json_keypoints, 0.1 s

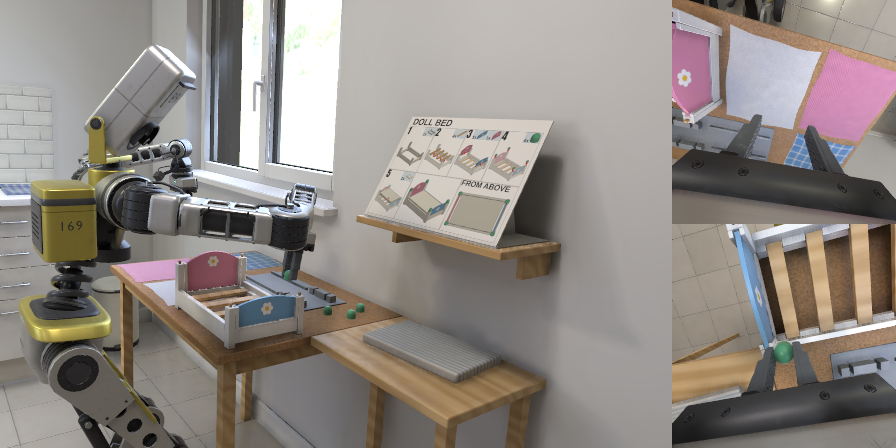R 437 -180 156, -16 0 -99, -1 100 0, 24. L 348 320 241, 9 0 -100, -1 100 0, 60. Base. Camera -316 -1362 547, 60 78 -18, 80 -60 6
{"right": {"points": [456.6, -180.2, 274.6, 437.4, -202.7, 156.2, 436.9, -158.3, 156.1]}, "left": {"points": [337.2, 320.4, 360.8, 347.2, 360.4, 241.2, 348.1, 280.1, 241.4]}, "base": [0.0, 0.0, 0.000]}

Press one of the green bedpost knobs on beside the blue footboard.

{"right": {"points": [407.1, -189.6, 273.8, 386.5, -199.7, 155.6, 386.3, -179.7, 155.6]}, "left": {"points": [337.3, 320.1, 361.1, 347.3, 360.2, 241.5, 348.3, 279.9, 241.6]}, "base": [0.2, 0.0, 0.000]}
